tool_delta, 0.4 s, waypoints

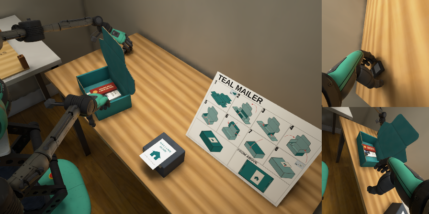R -243 698 615, 0 100 9, 6 -9 99, 62, tips 15 8 125, 21 86 126, 4 86 125, -12 86 122, -28 88 109. L -224 833 1255, 13 95 30, -95 2 33, 65, tips 15 -6 124, 21 -87 125, 4 -87 125, -13 -87 122, -28 -89 109. Base. Camera 848, 0 73 69, 100 0 0

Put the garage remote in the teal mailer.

R500500500500500500501t500499500i500500500m500500500r500500500 L501500502500500500492t501493500i500507500m500506500r500505500l500504500 B500500499
